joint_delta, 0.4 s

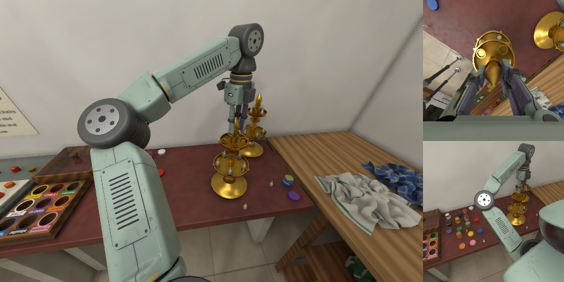R joints -16 118 68 86 61 111 -105, 615 -268 320, 0 0 -100, 40 -92 0, 29. Torso joints 599. Base. Camera 238 -32 565, 76 -29 -58, -36 -93 0

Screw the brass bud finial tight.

R521453457503545543960488 T502 B500500500
